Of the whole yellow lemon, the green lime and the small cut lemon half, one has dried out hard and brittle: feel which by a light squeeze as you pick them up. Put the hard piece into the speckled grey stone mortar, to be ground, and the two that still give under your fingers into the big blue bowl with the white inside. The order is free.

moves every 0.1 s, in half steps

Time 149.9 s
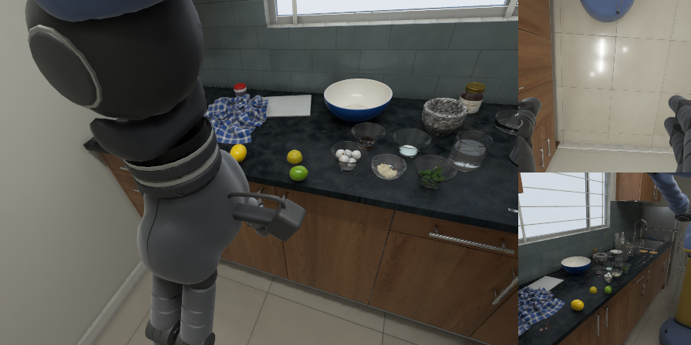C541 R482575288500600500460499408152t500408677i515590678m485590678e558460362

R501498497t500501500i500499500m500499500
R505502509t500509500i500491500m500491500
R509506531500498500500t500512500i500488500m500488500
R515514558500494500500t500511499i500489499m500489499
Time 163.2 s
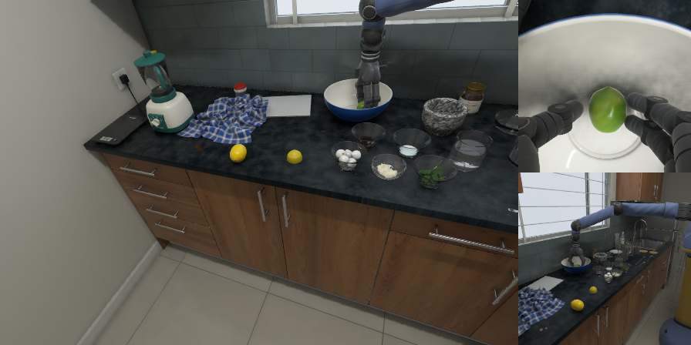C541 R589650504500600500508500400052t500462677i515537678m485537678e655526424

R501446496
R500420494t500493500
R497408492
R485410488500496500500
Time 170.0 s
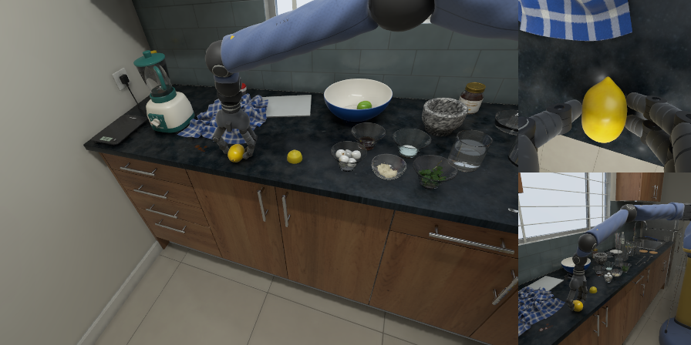C541 R461651454490599510597512478053t500461677i515536678m485537678e563531394

hold
Rt500507499i500496499m500496499
Rt500510499i500494499m500494499
Rt500511498i500493499m500492499
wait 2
R505474496
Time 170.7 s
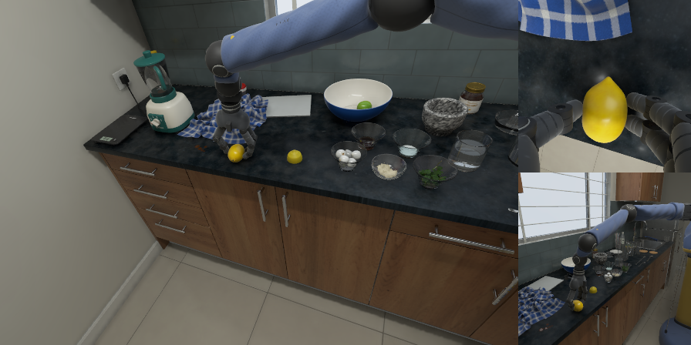C541 R461651454490599510597512478052t500462677i515536679m485537679e563531394

R505448496i500492498
R505418496
R507400495
R517392500499500498500
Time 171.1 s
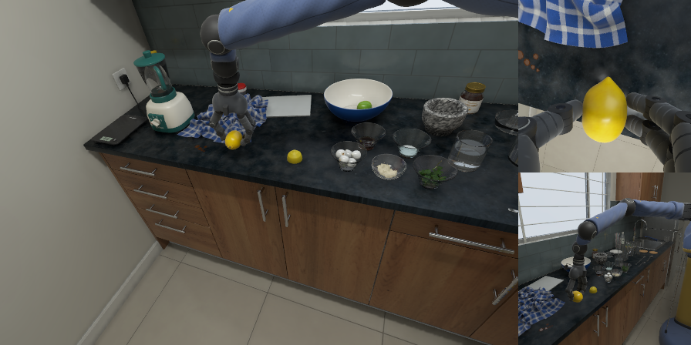C541 R462633454489599510597513478051t500462677i515536678m485537679e567522396

R532398507497502497500
R557418516
R578438523497502497500
R596462529497502497500
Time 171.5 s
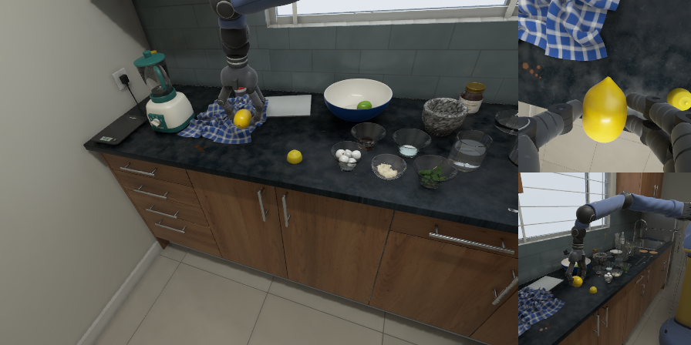C541 R475618459491599508597511477051t500462677i515535678m485537679e578510402

R598480531497502497500
R601494532497504497500e562494531
R600496530496504495500
R600496530
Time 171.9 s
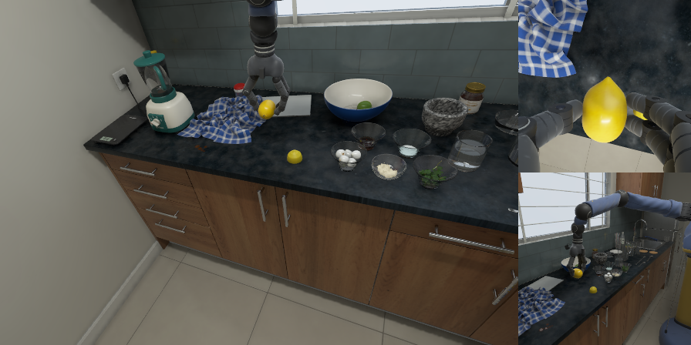C541 R496617466493600506596508474051t500462677i515535678m485537679e596507411

R601496532497502497500
R603496533497504497500
R601498532497504497500
R601498532497502497500
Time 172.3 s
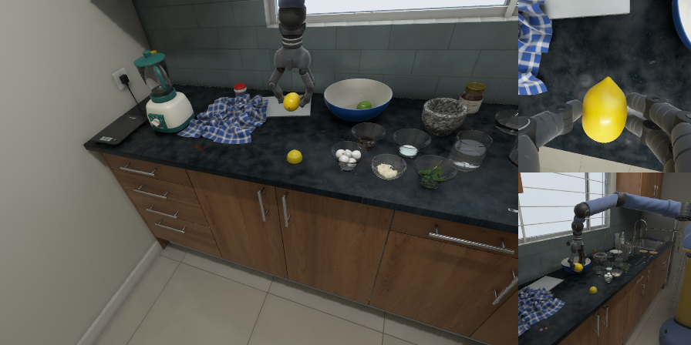C541 R518618474495600505596506472051t500462677i515535678m485537679e614507417

R601496532496502495500
R601496532
R598496531499504496500
R601498532499504496500e552506509
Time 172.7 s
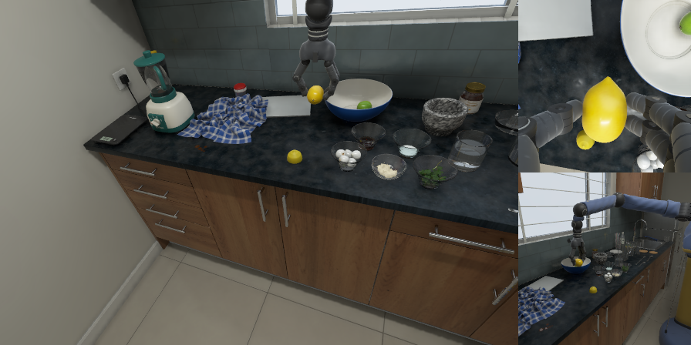C541 R539618481497600503595504470051t500462677i515535678m485536679e631508420

R601498532497502497500e547504506
R601498532497502497500
R600502530
R598504531499502496500
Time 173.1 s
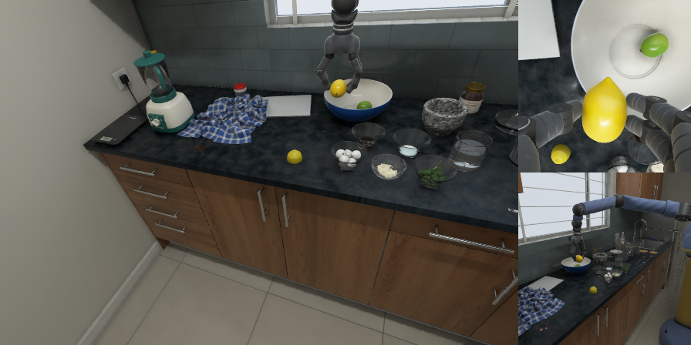C541 R561619489499600501595502469051t500462677i515535678m485536679e645509422

R593504528499502496500
R571502521499502498500
R549500512
R525498504
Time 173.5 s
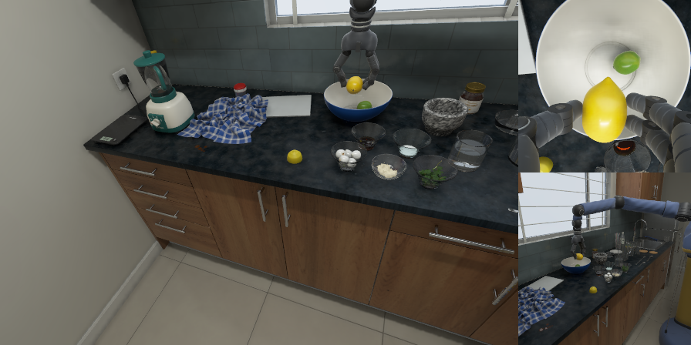C541 R575620493499600500595501468051t500462677i515535678m485536679e655512422

R508496497499500498500
hold
hold
R502516499500506500500
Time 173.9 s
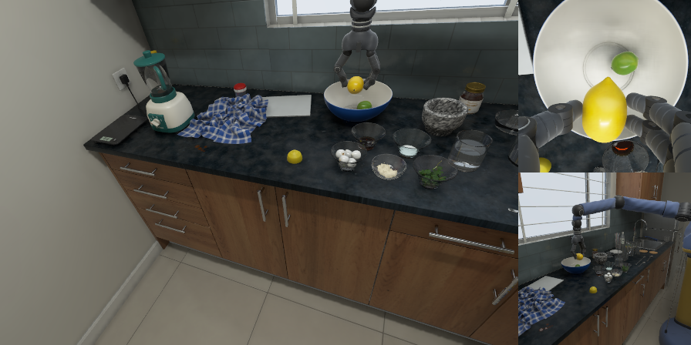C541 R575621493500600500594500467051t500462677i515535678m485536679e655512422

R503538501500514500500
R503560501500522500500
R500570500500526500500e474526503
R499566498502522499500
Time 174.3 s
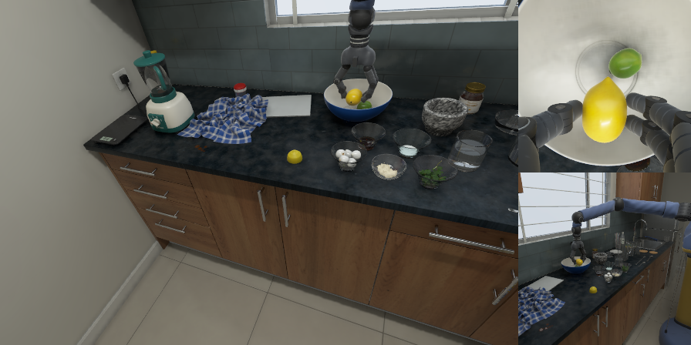C541 R575635494501600499588499452051t500462677i515535678m485536679e652516423

R501554496503512501500
R502548495
R503548497e480540503
R501536497
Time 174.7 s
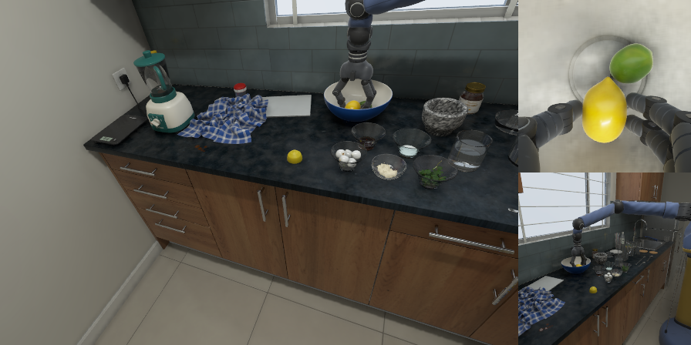C541 R575646494501600500586500450051t500462677i515535678m485536679e651522423

R503524497
R501508496
R501498496
hold
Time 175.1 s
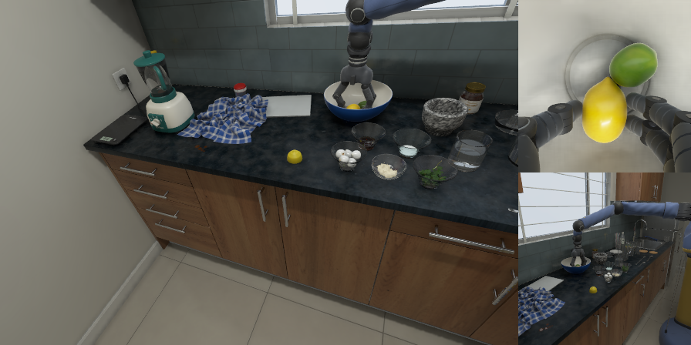C541 R575648494500600500586500450051t500462677i515535678m485536679e651524424

hold
Ri500493499
Rt500506499i500496499m500496499
Rt500499499i500502499m500501499
Rt500495500i500506500m500505500
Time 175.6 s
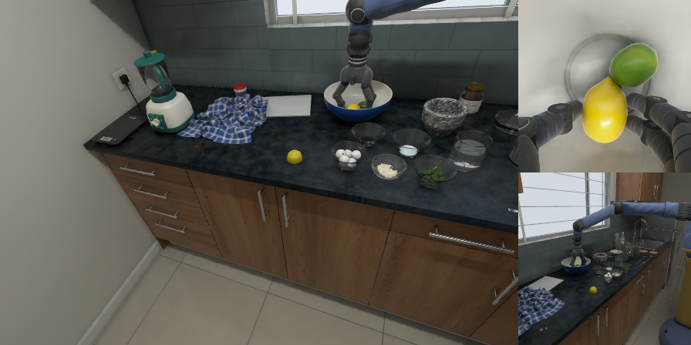C541 R575648494500600500586500450053t500462677i515537678m485537678e651524424

Rt500495500i500506500m500505500
Rt500496500
Ri500502500m500502500
hold
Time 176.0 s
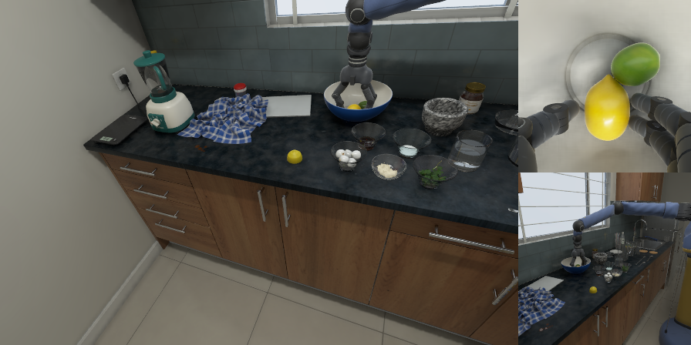C541 R575648494500600500586500450063t500457677i515542678m485542678e651524424

hold
hold
R501472497t500502500i500498500m500498500
R501446496t500505499i500496499m500496499
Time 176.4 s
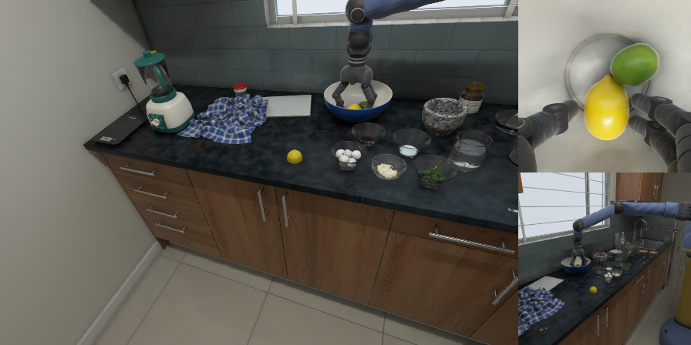C541 R575647494500600500586500450063t500457677i515542678m485542678e651523424

R497418492t500502500i500499500m500499500
R491404488t500504500i500496500m500496500
R474404475t500499500i500500501m500500501
R454416461t500499500
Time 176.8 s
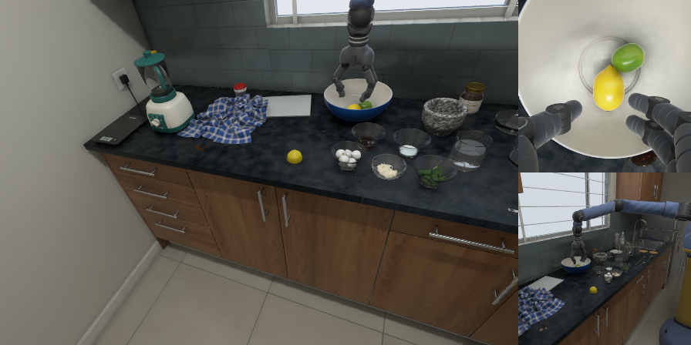C541 R572629492499600501586501450056t500461676i515538678m485539678e654518423

R435444449i500501500m500501500e453474498
R423472439e440480498
R417492434
R419504434
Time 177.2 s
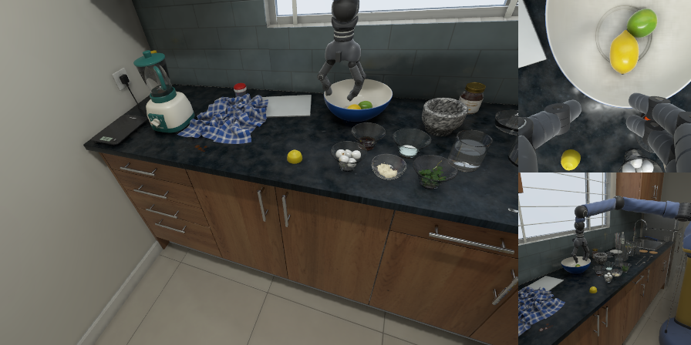C541 R556622481500600501586500450058t500459676i515539678m485539678e646513423

R419508434
R417508434498500501500
R418508432e430500493
R418508432e429498492
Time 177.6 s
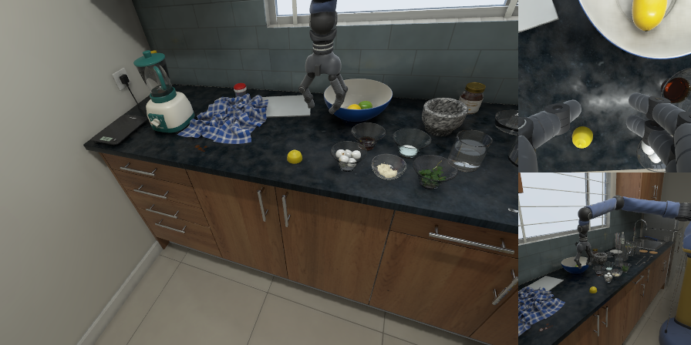C541 R538625467500600500586500450058t500459676i515539678m485539678e634513422

R416508432
R417510434
R419510435
R425508440
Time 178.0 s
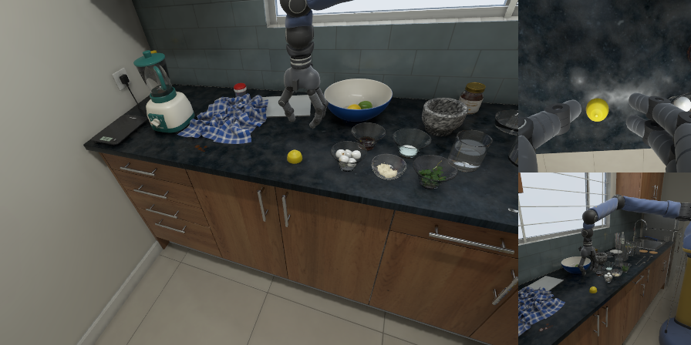C541 R520627453500600500586500450058t500459676i515539678m485539678e620513419

R442504451
R462500465
R483498483
R495496493
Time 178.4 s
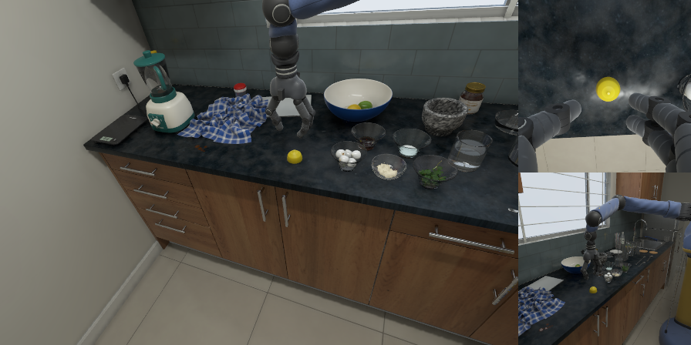C541 R511629446500600500586500450058t500459676i515539678m485539678e612514417

R501496497
hold
hold
R501496496
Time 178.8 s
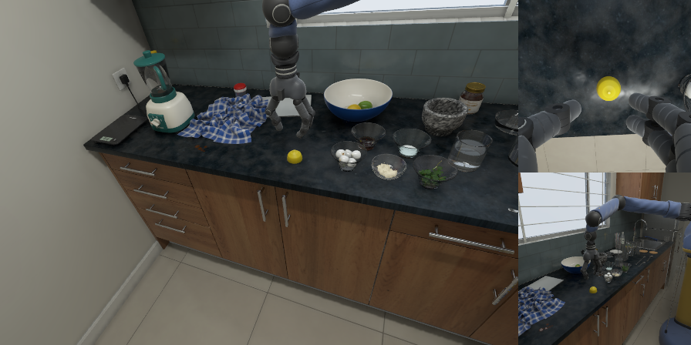C541 R510629446500600500586500450058t500459676i515539678m485539678e612514417

R501496496
R499496496
hold
hold
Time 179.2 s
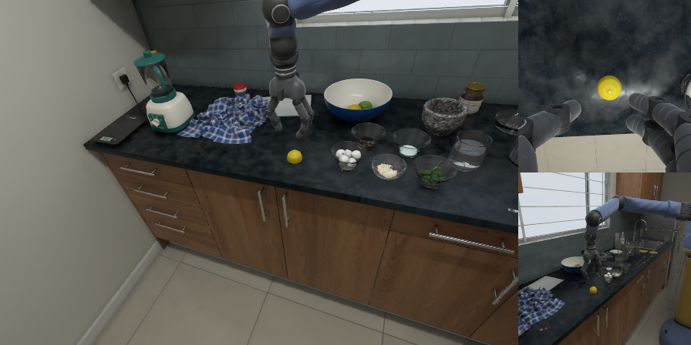C541 R510629446500600500586500450058t500459676i515539678m485539678e611514417

hold
R503514497e486504497
R505536496e487518498
R505560496e485532499
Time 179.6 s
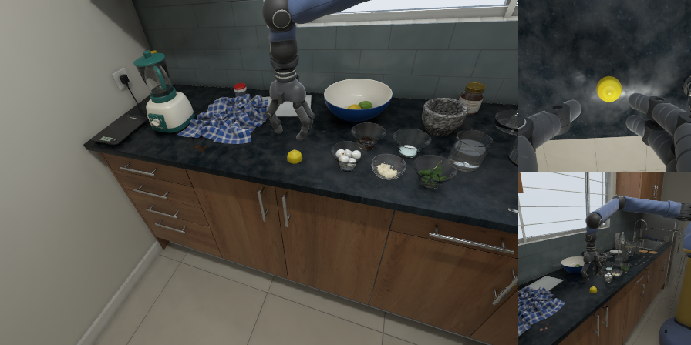C541 R510633446500600500586500450058t500459676i515539678m485539678e611515417

R505576496
R505578496
R503568497
R502550495
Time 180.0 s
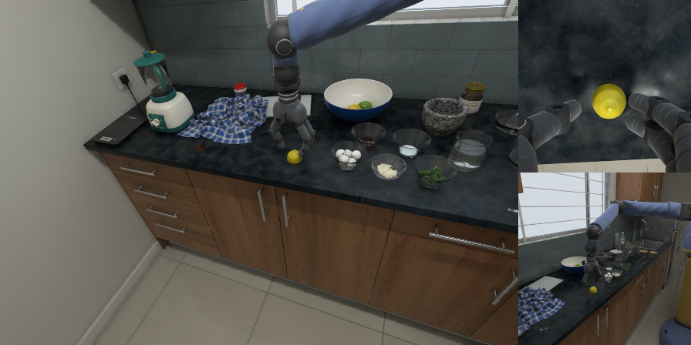C541 R511649446500600500586500450058t500459676i515539678m485539678e609522417

R502530495
R501510496
hold
hold
